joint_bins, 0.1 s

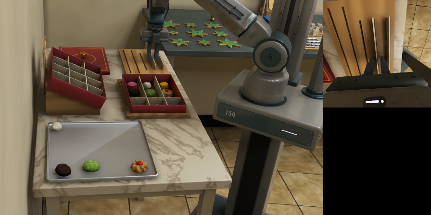R joints 80 56 -46 92 48 54 -3, -130 -527 28, 0 1 -100, -63 78 0, 18. Torso joints 565. Base. Camera 1488 283 755, -80 -37 -47, -46 88 10

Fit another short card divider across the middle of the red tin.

128 128 128 128 128 128 128 41 128 128 128 128
